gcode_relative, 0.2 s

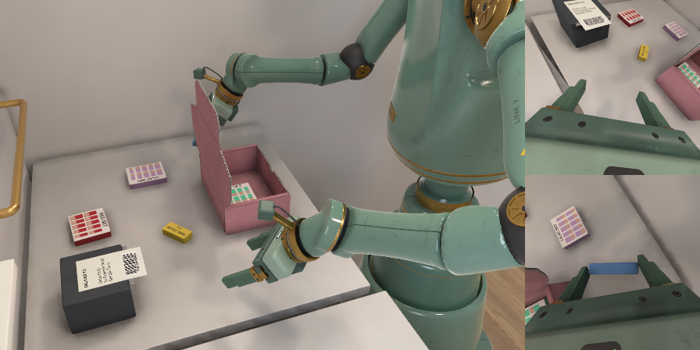R 590 -165 69, 56 6 -82, 11 -99 0, 86. L 436 310 88, 73 -26 -64, -34 -94 0, 90. Base. Camera 367 935 712, 5 -82 -57, -100 -6 0

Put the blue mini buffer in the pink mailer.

T1 G91 G1 X-22.2 Y4.6 Z34.8 A0.1 B-0.1 C2.7 S80.8
